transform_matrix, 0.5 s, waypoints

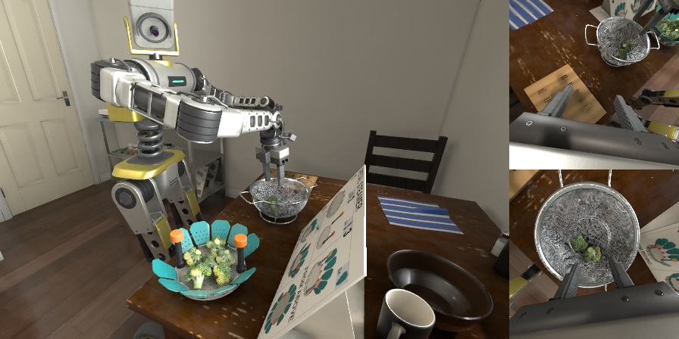R 459 -34 153, 11 5 -99, 81 -58 6, 51. L 421 277 203, 31 -56 -76, -87 -49 0, 76. Base. Camera 548 -780 484, -19 91 -37, 98 21 1
right matrix: 0.572 0.813 0.108 0.459 0.813 -0.580 0.051 -0.034 0.104 0.059 -0.993 0.153; gripper: 0.051
left matrix: 0.371 -0.874 0.313 0.421 -0.667 -0.486 -0.565 0.277 0.646 0.000 -0.763 0.203; gripper: 0.076
base: 0.000 0.000 0.000

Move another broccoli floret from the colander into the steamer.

right matrix: 0.534 0.837 0.121 0.468 0.837 -0.544 0.064 -0.009 0.120 0.067 -0.991 0.153
left matrix: 0.365 -0.878 0.308 0.420 -0.669 -0.478 -0.569 0.278 0.647 0.002 -0.763 0.203
